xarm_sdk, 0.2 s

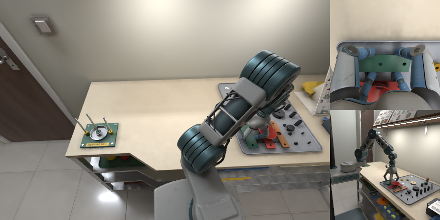R 413 -287 23, 0 0 -100, 70 -71 0, 74, tips 0 -45 157, 46 0 157, 0 48 157, -48 0 157. Base. Head -3 52. Camera 16 159 730, 62 -3 -78, -5 -100 0
arm.set_servo_cartesian([413.2, -287.4, 23.4, 180.0, 0.2, 44.8])
arm.set_gripper_position(393)
arm.move_thumb(0.0, -45.4, 156.9)
arm.move_index(45.8, 0.0, 157.4)
arm.move_middle(0.0, 47.8, 157.2)
arm.move_ring(-47.9, 0.0, 157.2)
base.move(0.0, 0.0, 0.0)
head.move(-2.9, 51.5)

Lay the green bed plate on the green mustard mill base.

arm.set_servo_cartesian([412.5, -287.3, 23.8, 180.1, 0.2, 44.7])
arm.set_gripper_position(308)
arm.move_thumb(0.0, -32.2, 153.9)
arm.move_index(25.5, 0.0, 151.3)
arm.move_middle(0.0, 24.6, 151.0)
arm.move_ring(-24.0, 0.0, 150.8)
head.move(-2.8, 51.5)
